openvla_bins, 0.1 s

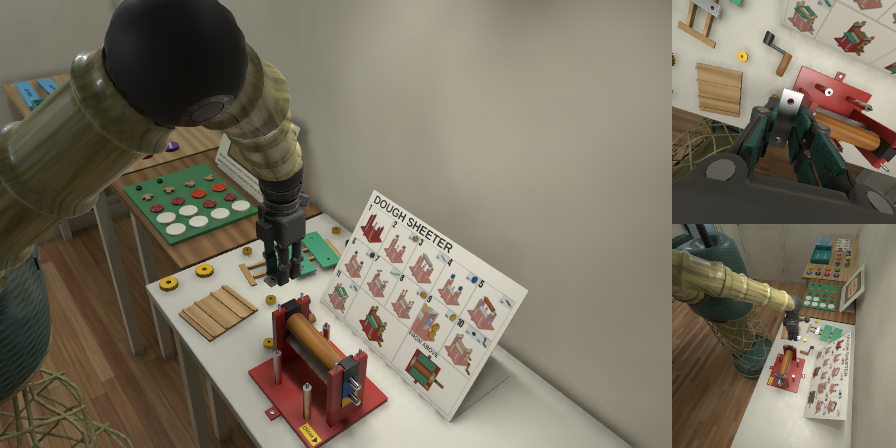R -104 89 1070, -3 81 58, 67 45 -59, 23. Base. Camera 913, 3 -82 -58

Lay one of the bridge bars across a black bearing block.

131 135 122 129 129 129 23 128 128 128
